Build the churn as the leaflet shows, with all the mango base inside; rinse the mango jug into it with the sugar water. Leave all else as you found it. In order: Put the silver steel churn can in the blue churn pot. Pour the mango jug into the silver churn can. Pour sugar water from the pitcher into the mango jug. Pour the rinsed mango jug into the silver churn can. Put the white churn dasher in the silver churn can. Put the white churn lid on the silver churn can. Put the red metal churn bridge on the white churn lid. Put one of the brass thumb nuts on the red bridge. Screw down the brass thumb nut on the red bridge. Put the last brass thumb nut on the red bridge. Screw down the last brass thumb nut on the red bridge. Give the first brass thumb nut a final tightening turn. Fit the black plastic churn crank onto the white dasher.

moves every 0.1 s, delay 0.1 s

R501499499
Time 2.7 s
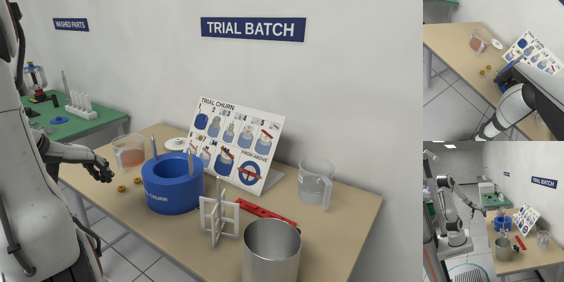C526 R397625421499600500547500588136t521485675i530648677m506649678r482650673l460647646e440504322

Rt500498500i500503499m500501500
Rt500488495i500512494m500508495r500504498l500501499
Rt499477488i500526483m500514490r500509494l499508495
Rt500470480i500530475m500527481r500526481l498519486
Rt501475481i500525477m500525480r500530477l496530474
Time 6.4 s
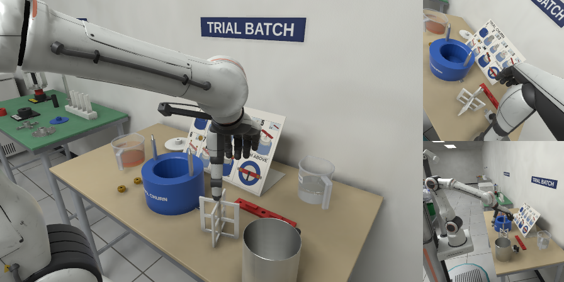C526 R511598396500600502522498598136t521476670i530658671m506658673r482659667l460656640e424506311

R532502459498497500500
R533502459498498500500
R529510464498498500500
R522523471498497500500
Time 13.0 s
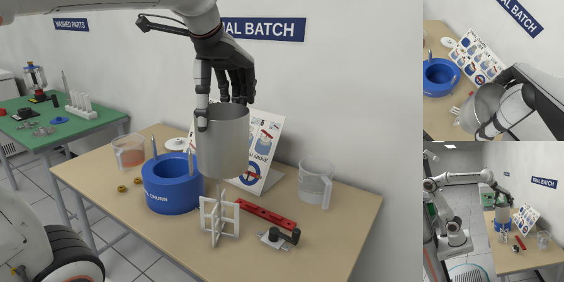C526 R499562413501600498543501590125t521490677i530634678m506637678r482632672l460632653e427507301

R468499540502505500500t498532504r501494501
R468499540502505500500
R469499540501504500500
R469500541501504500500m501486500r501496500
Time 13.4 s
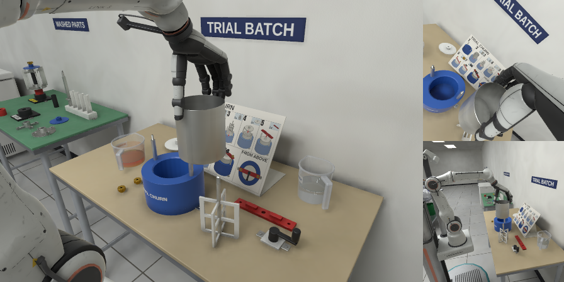C526 R485562431501600499550501587125t521489676i530634678m506637678r482631673l460632653e436505306

R469499540501505501500
R469498539501505501500
R469499539501504500500
R468499540501504500500
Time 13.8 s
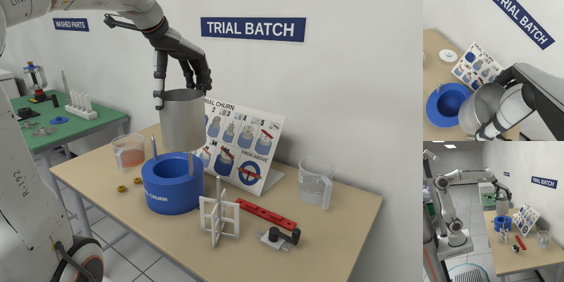C526 R471562449501600498557501582125t521489676i530634678m506637678r483632673l460632653e441504320

R472503536501504500500
R477512529501504500500
R486523517
R495533506501501501500
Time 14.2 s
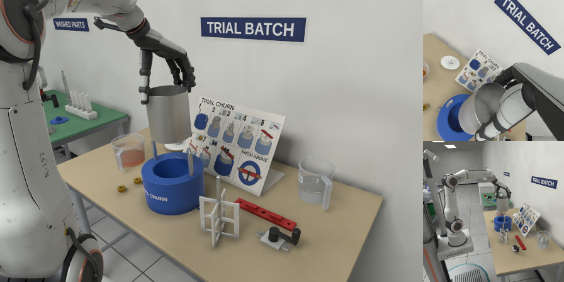C526 R459567464501600498562500579125t521489676i530634678m506637678r483632673l460632653e441505333

R501539499
R502542496t500531504
R502538496
R501532497
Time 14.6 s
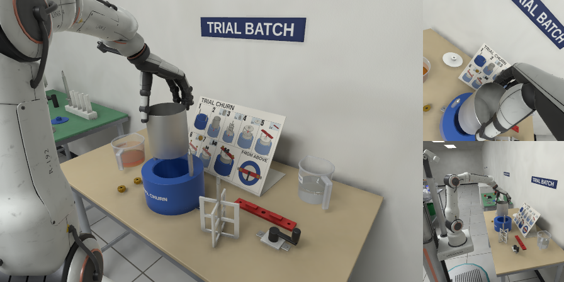C526 R459585465500600499562501578125t521489676i530634678m506637678r483632673l460632653e441505334

R501521498
R501508498
R501499498
hold
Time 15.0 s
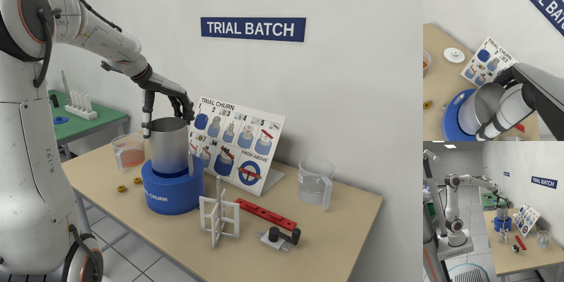C526 R459593465500600499562500578125t521489676i530634678m506637678r483631673l460632653e441505335

hold
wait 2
R501496497
hold
hold
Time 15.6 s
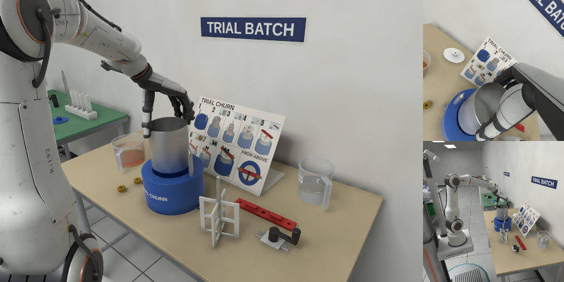C526 R459592464500600499562500578125t521489676i530634678m506637678r483631673l460632653e441505335

Rt501531505m500487500r500495500
hold
R501499499
R502504499500500499500
R502509499501499498500
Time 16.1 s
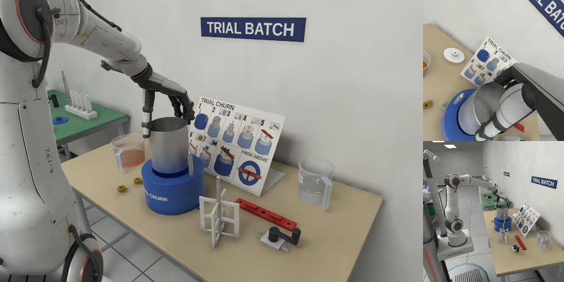C526 R459593465501600499562500578126t522488676i530634678m506636678r482631673l460632653e441505335

R501514499501499498500
R500518498
R501525498
R501533498
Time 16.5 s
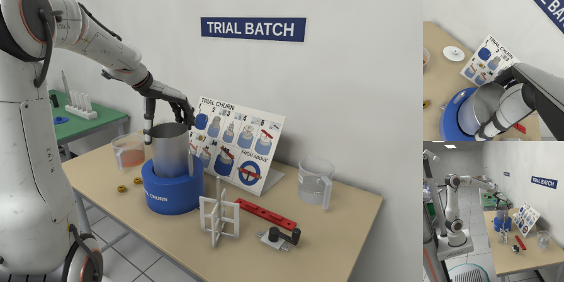C526 R460601465503600500562498579126t523487676i530633678m506636678r482630673l460632653e441505337

R501535499t498532505r501496501
R500532499
R501525498
R500516499
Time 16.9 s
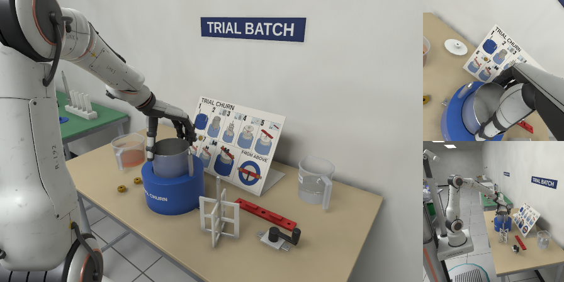C526 R460616465503600500562499579126t522487676i530633678m506636678r483630673l460632653e441507343

R500511498r501497500
R500508498
R501504499
hold
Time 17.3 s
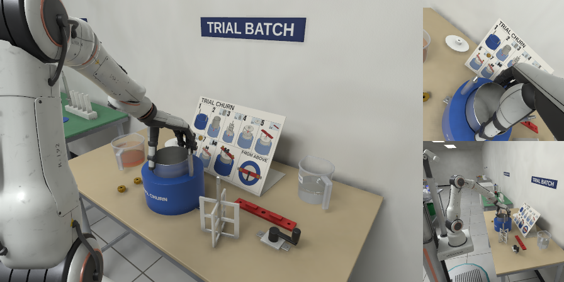C526 R460622465503600500562498579126t521487676i530633678m506636678r483630673l460632653e441507345

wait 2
R500500498t499515503i499490501m500494500r500498500
Rt500499500i500499500m500499500r500499500
Ri500501500m500501500r500501500l500501500
Rt500499499i500502500m500502500r500502500
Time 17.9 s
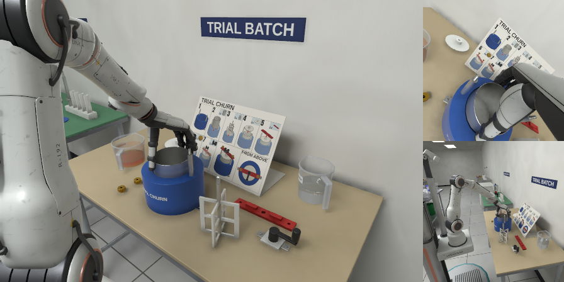C526 R460622465503600500562499579130t521484675i530634678m506637678r482631673l460632653e441507345

Rt500500499i500502500m500502500r500503500l500501500
Rt500496498i500502500m500502500r500503500l500503499
Rt500489495i500511500m500513499r500511500l500509496
Rt498488494i500519495m500517496r500520497l500511495
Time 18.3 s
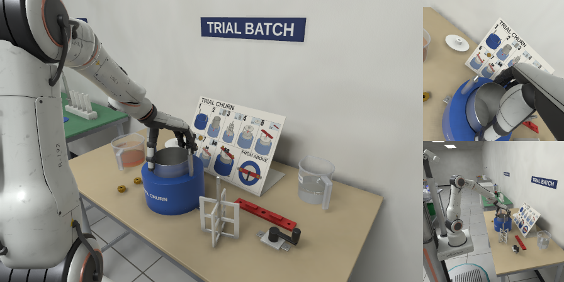C526 R460622465503600500562498579136t521481673i530640678m506642678r482636673l460636652e441507345

Rt500490495r500520496l500512494
Rt501498498r500513496l500512493
R501496499t501499499i500505497m500504497r500508496l501509494
R501481499t501499499i500505497m500505497r500506496l501507496
